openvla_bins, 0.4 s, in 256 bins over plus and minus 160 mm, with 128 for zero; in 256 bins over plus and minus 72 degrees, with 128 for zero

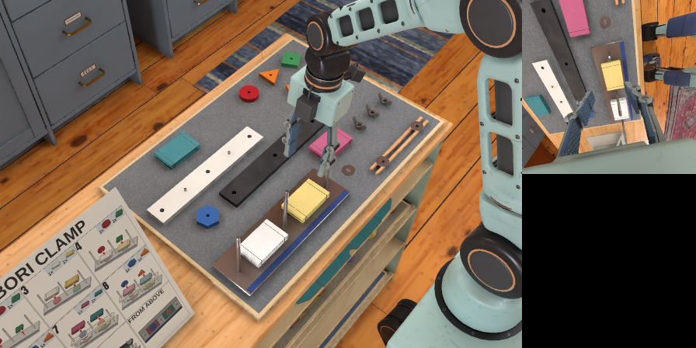R 88 -35 1166, -9 67 73, 79 50 -36, 65. Base. Camera 1064, 0 -62 -79

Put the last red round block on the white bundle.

104 76 168 135 105 102 120 128 128 128
